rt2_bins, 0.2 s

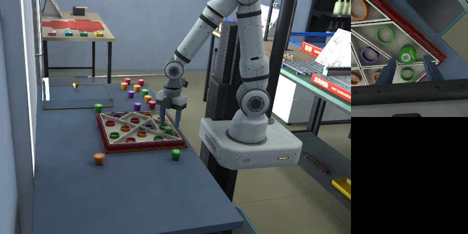R -25 -297 852, 0 1 -100, 68 73 0, 54. Base. Camera 1273 -683 1478, -87 27 -40, 26 96 9

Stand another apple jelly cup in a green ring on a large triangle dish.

0 155 124 135 128 128 138 130 128 128 128
